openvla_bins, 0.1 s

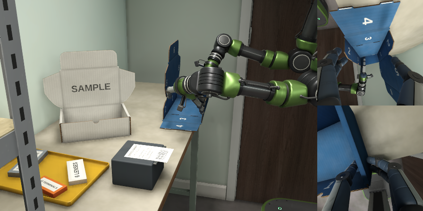R 210 -64 1500, -23 91 35, 44 -22 87, 20, tips 0 -34 155, 12 1 143, -12 5 144. L 95 -14 1186, 2 37 93, -92 -36 16, 109, tips 0 59 145, 12 -73 147, -12 -61 147. Base. Camera 1279, 0 -94 -33

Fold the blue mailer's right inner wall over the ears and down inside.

128 128 128 128 128 128 11 128 128 128 128 128 128 128 128 128 131 125 137 116 134 132 216 128 128 128 128 130 128 128 128 128 128 128 128
